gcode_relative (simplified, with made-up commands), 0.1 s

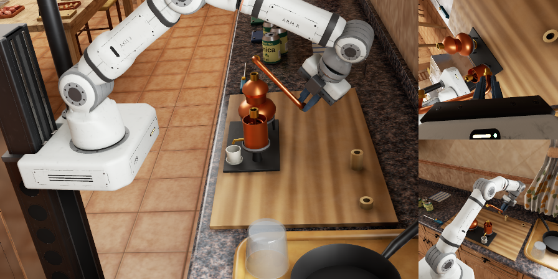R 618 -5 207, -49 34 -80, 68 -43 -59, 12. Camera 683 -1153 784, -23 84 -50, 97 20 -11

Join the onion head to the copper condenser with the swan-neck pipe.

G91 G1 X-2.9 Y1.0 Z8.9 A-2.7 B1.7 C-1.7 S5.9
